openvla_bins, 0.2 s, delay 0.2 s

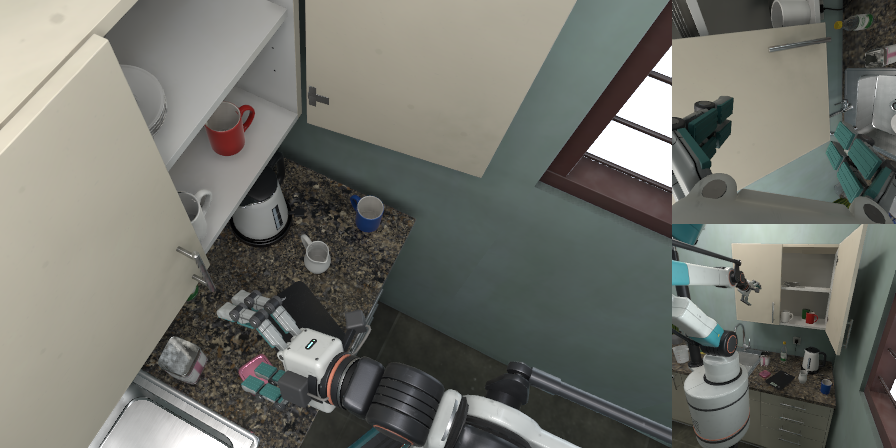R -130 160 763, -82 -17 54, 15 85 50, 120. Camera 1465, 4 -43 -90

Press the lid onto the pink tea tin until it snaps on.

126 131 150 146 141 110 255
